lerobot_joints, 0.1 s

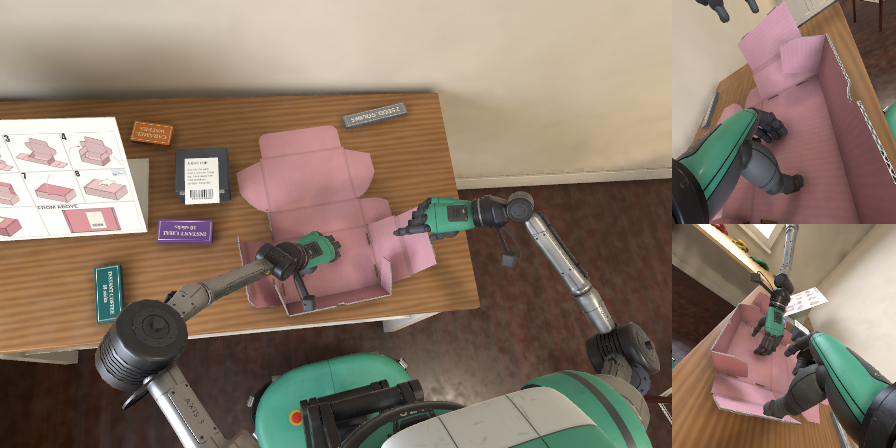R joints 20 53 -20 106 101 -66 -60, 432 -169 156, 8 32 -95, 20 92 33, 53, tips 15 0 125, 15 94 126, 6 43 74, -10 40 66, -22 39 59. L joints 96 31 -133 95 -73 11 155, 441 40 16, 1 0 -100, -32 95 -1, 65, tips 16 -4 124, 21 -84 125, 4 -84 124, -12 -86 122, -28 -88 109. Torso joints 300. Base. Camera 203 191 1105, 28 -19 -94, -23 -97 13
{"right_j1.pos": 20.0, "right_j2.pos": 52.5, "right_j3.pos": -20.1, "right_j4.pos": 105.9, "right_j5.pos": 101.3, "right_j6.pos": -65.7, "right_j7.pos": -59.7, "right_grip.pos": 56, "right_thumb_x.pos": 15.1, "right_thumb_y.pos": 0.1, "right_thumb_z.pos": 125.0, "right_index_x.pos": 15.3, "right_index_y.pos": 93.7, "right_index_z.pos": 126.0, "right_middle_x.pos": 6.2, "right_middle_y.pos": 43.4, "right_middle_z.pos": 74.0, "right_ring_x.pos": -9.6, "right_ring_y.pos": 40.0, "right_ring_z.pos": 65.8, "right_little_x.pos": -21.5, "right_little_y.pos": 39.3, "right_little_z.pos": 59.1, "left_j1.pos": 95.9, "left_j2.pos": 30.7, "left_j3.pos": -133.1, "left_j4.pos": 95.2, "left_j5.pos": -72.6, "left_j6.pos": 11.4, "left_j7.pos": 154.8, "left_grip.pos": 68, "left_thumb_x.pos": 15.8, "left_thumb_y.pos": -4.2, "left_thumb_z.pos": 123.7, "left_index_x.pos": 21.2, "left_index_y.pos": -83.7, "left_index_z.pos": 124.7, "left_middle_x.pos": 4.4, "left_middle_y.pos": -84.3, "left_middle_z.pos": 124.5, "left_ring_x.pos": -12.5, "left_ring_y.pos": -86.4, "left_ring_z.pos": 121.5, "left_little_x.pos": -27.8, "left_little_y.pos": -87.9, "left_little_z.pos": 109.4, "t1.pos": 300.2, "forward.pos": 0.0, "left.pos": 0.0, "turn_left.pos": 0.0}

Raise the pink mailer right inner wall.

{"right_j1.pos": 22.5, "right_j2.pos": 51.5, "right_j3.pos": -21.7, "right_j4.pos": 103.7, "right_j5.pos": 99.0, "right_j6.pos": -66.1, "right_j7.pos": -58.2, "right_grip.pos": 55, "right_thumb_x.pos": 15.1, "right_thumb_y.pos": 1.1, "right_thumb_z.pos": 125.0, "right_index_x.pos": 15.3, "right_index_y.pos": 92.6, "right_index_z.pos": 126.0, "right_middle_x.pos": 6.2, "right_middle_y.pos": 43.4, "right_middle_z.pos": 75.1, "right_ring_x.pos": -10.6, "right_ring_y.pos": 40.0, "right_ring_z.pos": 65.9, "right_little_x.pos": -21.4, "right_little_y.pos": 39.3, "right_little_z.pos": 59.1, "left_j1.pos": 93.1, "left_j2.pos": 30.7, "left_j3.pos": -132.4, "left_j4.pos": 93.4, "left_j5.pos": -72.4, "left_j6.pos": 11.4, "left_j7.pos": 152.7, "left_grip.pos": 63, "left_thumb_x.pos": 15.0, "left_thumb_y.pos": -9.0, "left_thumb_z.pos": 124.2, "left_index_x.pos": 21.3, "left_index_y.pos": -85.1, "left_index_z.pos": 125.2, "left_middle_x.pos": 4.4, "left_middle_y.pos": -84.5, "left_middle_z.pos": 125.6, "left_ring_x.pos": -12.5, "left_ring_y.pos": -86.1, "left_ring_z.pos": 121.5, "left_little_x.pos": -27.8, "left_little_y.pos": -87.6, "left_little_z.pos": 109.3, "t1.pos": 299.4, "forward.pos": 0.0, "left.pos": 0.0, "turn_left.pos": 0.0}
